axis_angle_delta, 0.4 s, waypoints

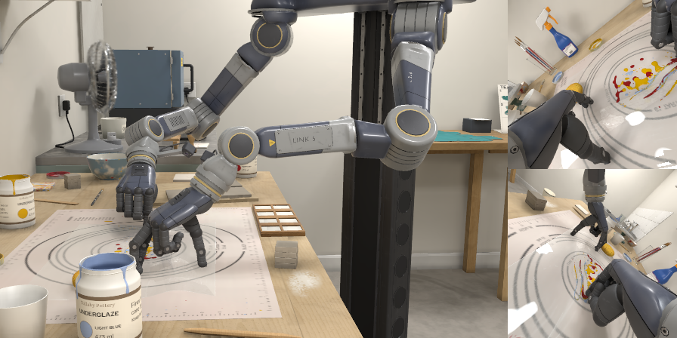R 542 -126 881, 13 15 -98, 63 75 21, 0, tips 21 44 81, 18 45 124, 6 43 74, -10 40 66, -22 39 60. L 618 61 873, 2 -1 -100, -89 45 -3, 96, tips 14 9 123, 23 -102 125, 6 -102 125, -10 -40 66, -22 -39 60. Base. Camera 1186 841 1206, -69 -70 -17, -71 70 0

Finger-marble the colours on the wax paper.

right position: 4.0 9.5 0.0; rotation: -0.86 0.47 0.17 0.2; thumb: 0.0 0.0 0.0; index: 0.0 0.2 0.1; middle: 0.0 0.0 0.1; ring: 0.0 0.0 0.1; little: 0.0 0.0 0.1
left position: 0.0 0.1 -0.6; rotation: -0.75 0.66 -0.06 0.2; gripper: 8.1; thumb: 0.0 -0.5 0.1; index: 0.0 0.1 0.0; middle: 0.0 0.1 0.1; ring: 0.0 0.0 0.0; little: 0.0 0.0 0.0
base: 0.0 0.0 0.0
